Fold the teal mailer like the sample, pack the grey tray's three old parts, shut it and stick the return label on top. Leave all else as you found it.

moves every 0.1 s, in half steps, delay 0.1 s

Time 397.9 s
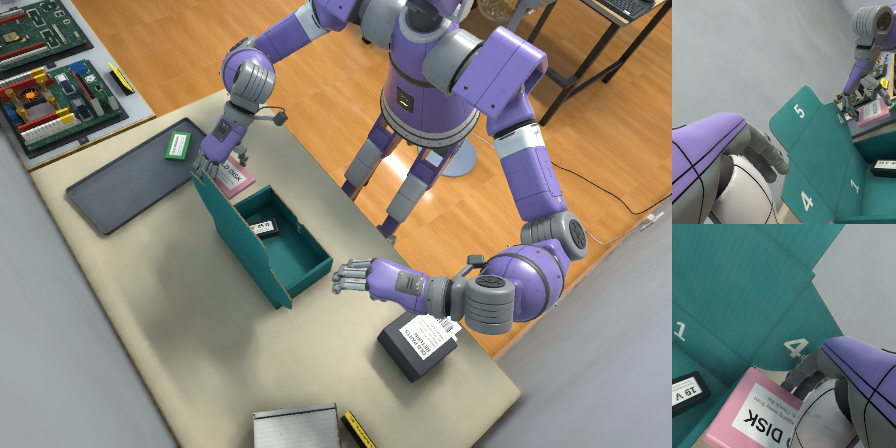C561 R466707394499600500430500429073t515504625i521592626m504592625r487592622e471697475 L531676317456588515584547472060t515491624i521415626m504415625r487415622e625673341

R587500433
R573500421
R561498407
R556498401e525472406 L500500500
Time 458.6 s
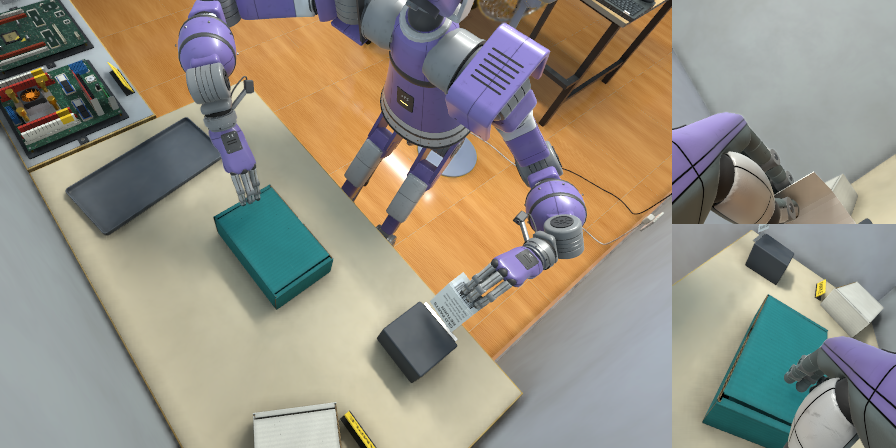C561 R473706393497600506547507412096t515488623i521606624m504606626r487607621e454661483 L587691321436568463559574534000t515459623i521448625m505447624r488449621e653705411

L412494529498538501500
L409500538498538501500
R498500501 L408500541500538500500e491496444
R498498501 L409502543500538500500e489494441
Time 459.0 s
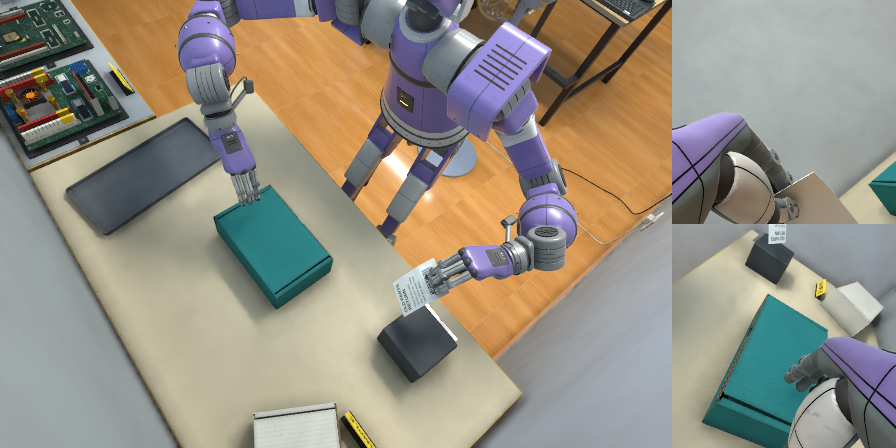C561 R472706393497600506547507412096t515488623i521606624m504606626r487607621e454661483 L568689328429568482566574516000t515459623i521448625m505447624r488449621e652704398

R497496502 L411500544501538502500
R497496502 L412500543501536502500
R498496504 L413500537500536500500
R498496504 L412500533500538500500
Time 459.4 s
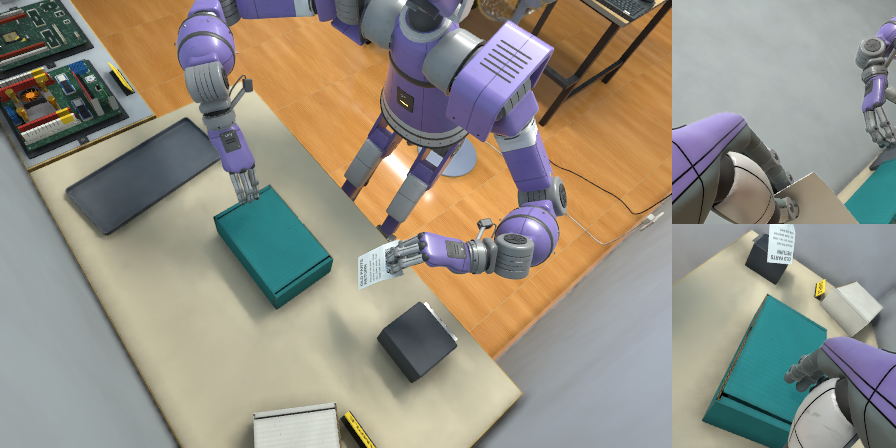C561 R472705393497600506547507412096t515488623i521606624m504606626r487607621e454661483 L549690338426567502567574498000t515459623i521448625m505447624r488449621e648703385

R497494502 L415500526500538500500
R497494502 L413500527500538500500
R497496502 L413500527500538500500
R498496504 L413500527501538502500
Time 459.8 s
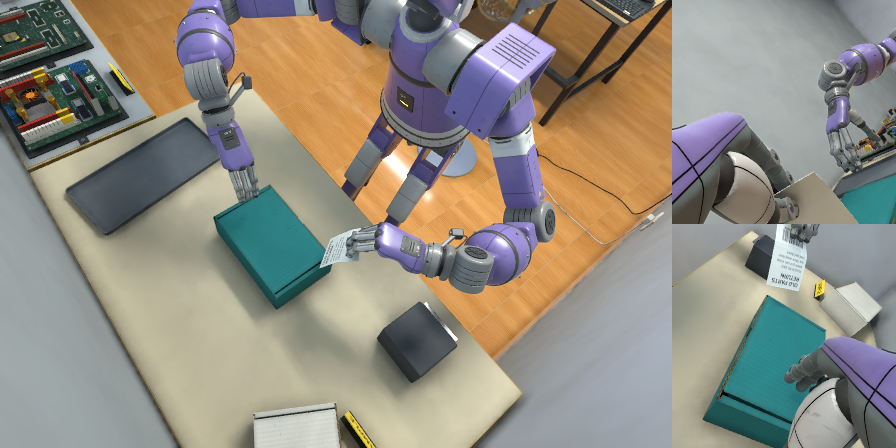C561 R471704394497600506547507412096t515488623i521606624m504606626r487607621e454661484 L530690345430568523565573479000t515459623i521448625m505447624r488449621e635703369

R498496504 L413500527501538502500
R497496502 L413500527498536501500
R498496504 L412500529498536501500
R498496504 L413500527500536500500
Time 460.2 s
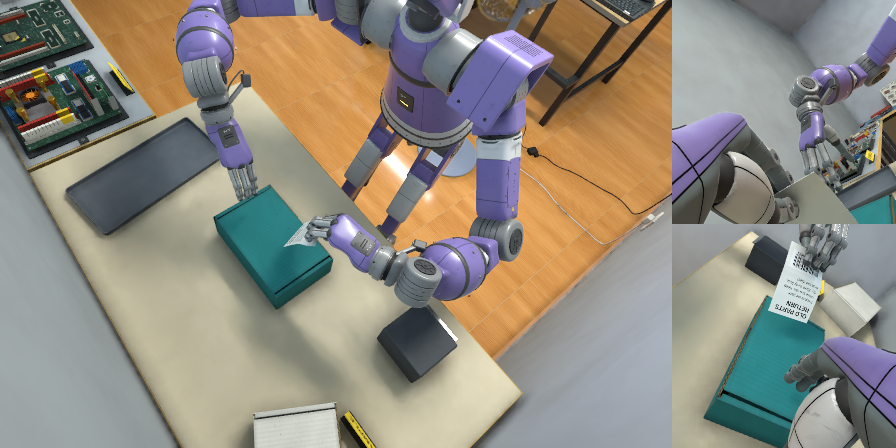C561 R471703395497600506547507412096t515488623i521606624m504606626r487607621e454660485 L512690352439567542556574462000t515459623i521448625m505447624r488449621e613703358

R498496504 L413498527500536500500
R497496502 L412498529500536500500
R498496501 L432500523500528500500
L468500511
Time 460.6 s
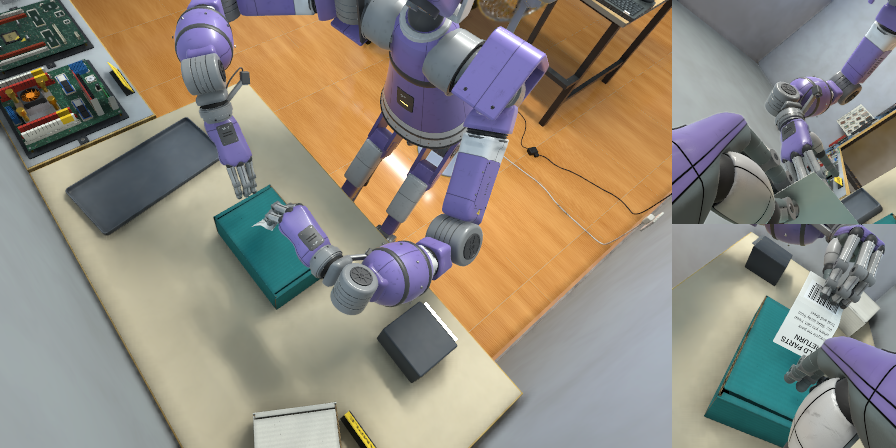C561 R470702395497600506547507412096t515488623i521606624m504606626r487607621e454660485 L494690359453567557543574449000t515459623i521448625m505447624r488449621e587698353

L494500502497502500500
hold
L502500499500500500500
hold
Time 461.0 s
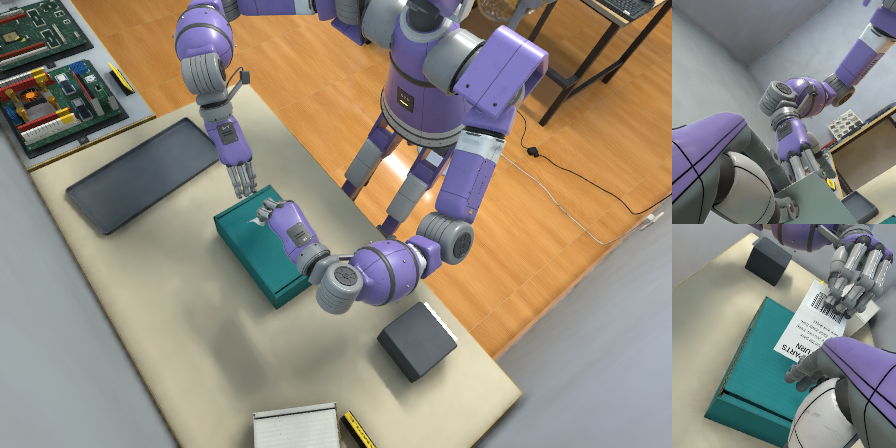C561 R471702395497600506547507412096t515488623i521606624m504606626r487607621e454660485 L492690360454568558542574447000t515459623i521448625m505447624r488449621e581696353

hold
Lt502489496m499503500r500501500
R502502499 L500504500
R505510494 L499534498
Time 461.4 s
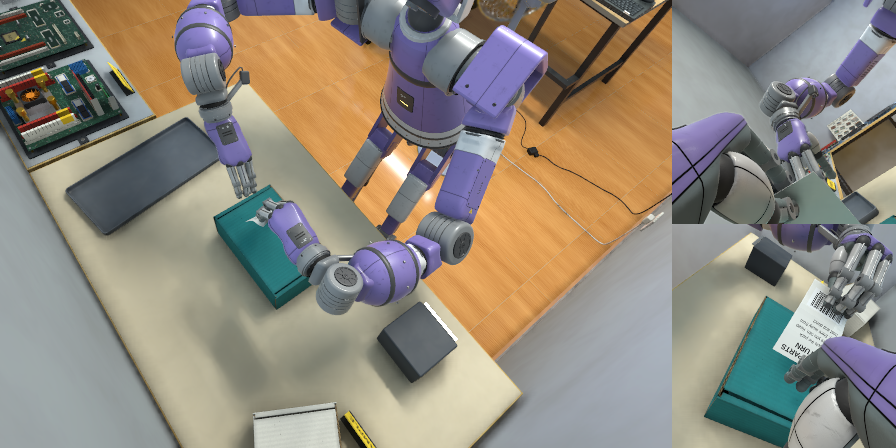C561 R471702395497600506547507412096t515488623i521606624m504606626r487607621e454660485 L492690360454567558542574447000t515459623i521448625m504447625r488450621e581696353

R512518486e499502488 L500564497
R514524482 L509570488
R516524478 L516558478
R526526468 L519550476
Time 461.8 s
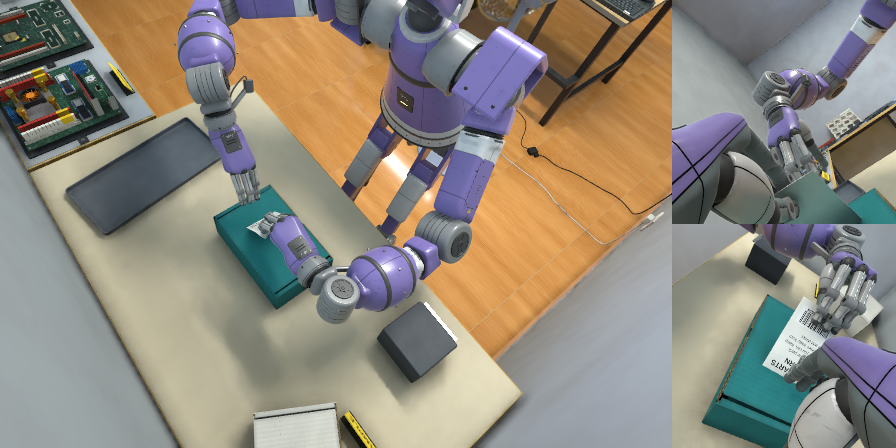C561 R473706392497600506547507412096t515488623i521606624m504606626r487607621e454660483 L493702358454567558542574447000t515459624i521448625m503447626r488450621e581699355

R534528459 L519548478
R529530466 L512542486
R517532480 L506532491
R507530490 L502518499
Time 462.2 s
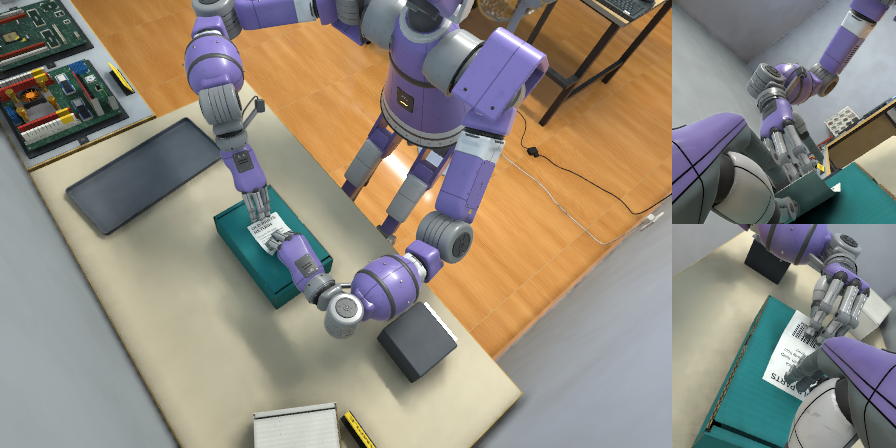C561 R479712385497600506547507412096t515488623i521606624m504606626r487607621e455664475 L496711354454567558542574447000t515459624i521448625m503447626r488450621e582700356

R502524496 L500506500
R500514500
Rm500501500 Lm501504498r500501500
hold
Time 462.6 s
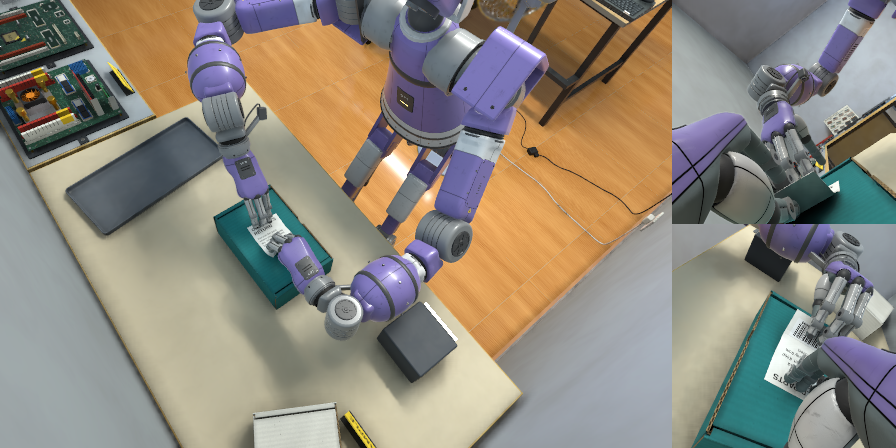C561 R479716384497600505547506412096t515488623i521606624m504605625r487607621e455666474 L496713354454567558542574447000t515459624i521449625m503447626r488450621e582700356

hold
R507506492m500502500 Lt501495498i499504498m500502499
R514506485 Lt499500500i499500500m499500500r500499500
R517506480 Lt500501500i500499500m500499500r500498500
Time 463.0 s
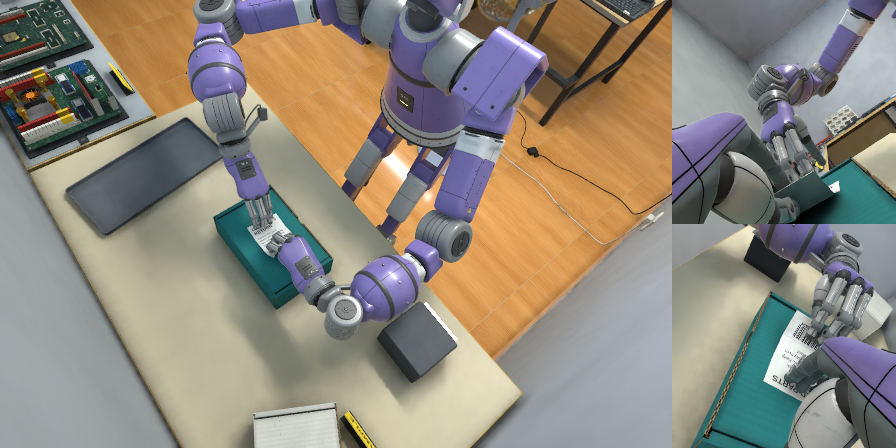C561 R480716383497600505547506412096t515488623i521606624m504604625r487607621e455667474 L496713354454567558542574447000t515459624i521448625m504447626r488451621e582700356

R517506480 Lt500502500i501498500m500498500r500497500
R517506480m500504500 Lt500502500i501498500m500497500r500497500
R517506482 Lt500503500i500497500m500497500r500497500
R512506489m501505500 Lt500510500i500490500m500491500r500491500
